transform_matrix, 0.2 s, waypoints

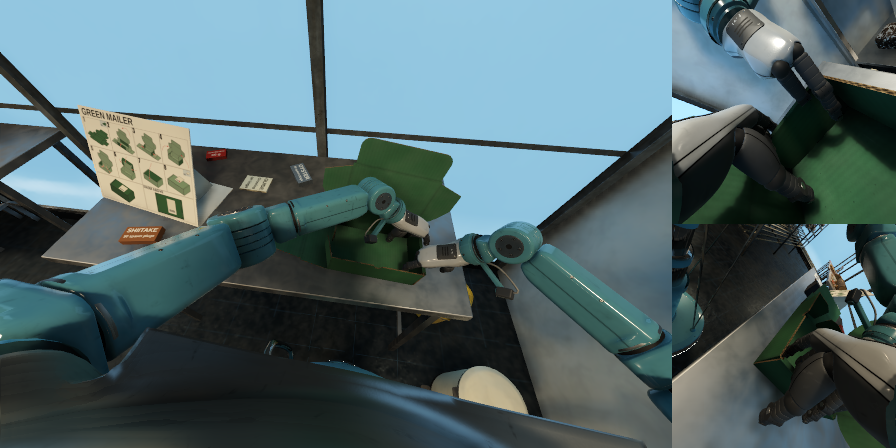R 409 -164 55, 21 -3 -98, -2 100 -3, 52, tips 11 -2 124, 21 96 126, 5 34 74. L 490 -122 54, 19 -7 -98, -2 100 -7, 61, tips 16 5 124, 15 -98 126, 6 -44 74. Base. Head 11 53. Camera 109 15 596, 59 11 -80, 19 -98 0
right matrix: -0.978 -0.018 0.209 0.409 -0.024 0.999 -0.026 -0.164 -0.208 -0.031 -0.978 0.055; gripper: 0.052; thumb: 0.011 -0.002 0.124; index: 0.021 0.096 0.126; middle: 0.005 0.034 0.074
left matrix: -0.982 -0.022 0.188 0.490 -0.036 0.997 -0.068 -0.122 -0.186 -0.073 -0.980 0.054; gripper: 0.061; thumb: 0.016 0.005 0.124; index: 0.015 -0.098 0.126; middle: 0.006 -0.044 0.074
base: 0.000 0.000 0.000
head: 0.191 0.927

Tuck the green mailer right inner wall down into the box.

right matrix: -0.978 -0.018 0.208 0.410 -0.024 0.999 -0.027 -0.165 -0.207 -0.031 -0.978 0.041; gripper: 0.053; thumb: 0.010 -0.002 0.124; middle: 0.005 0.037 0.070
left matrix: -0.985 -0.026 0.173 0.489 -0.032 0.999 -0.033 -0.116 -0.172 -0.038 -0.984 0.039; index: 0.015 -0.099 0.126; middle: 0.006 -0.044 0.076
